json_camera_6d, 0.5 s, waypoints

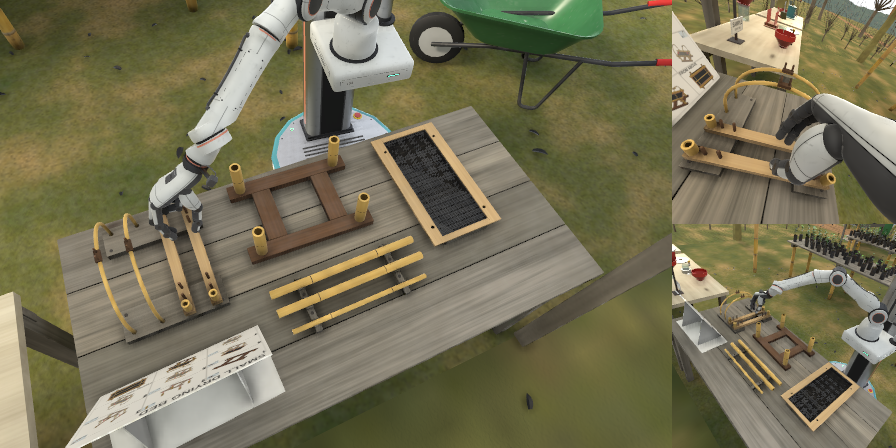R -421 14 1182, 3 73 68, -96 21 -18, 39, tips 21 37 177, 33 96 178, 9 97 178, -14 57 94, -30 56 85. Base. Camera 1189, 6 -49 -87
{"arm": {"position": [-0.421, 0.014, 1.182], "rotation": [0.269, 0.647, -0.714, -0.963, 0.207, -0.175], "gripper": 0.039, "thumb": [0.021, 0.037, 0.177], "index": [0.033, 0.096, 0.178], "middle": [0.009, 0.097, 0.178], "ring": [-0.014, 0.057, 0.094], "little": [-0.030, 0.056, 0.085]}, "base": [0.000, 0.000, 0.000]}

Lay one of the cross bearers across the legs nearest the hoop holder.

{"arm": {"position": [-0.465, 0.076, 1.195], "rotation": [0.410, 0.604, -0.683, -0.908, 0.336, -0.248], "gripper": 0.039, "thumb": [0.022, 0.037, 0.177], "index": [0.034, 0.096, 0.178], "middle": [0.009, 0.097, 0.178], "ring": [-0.014, 0.057, 0.094], "little": [-0.030, 0.056, 0.085]}, "base": [0.000, 0.000, 0.000]}
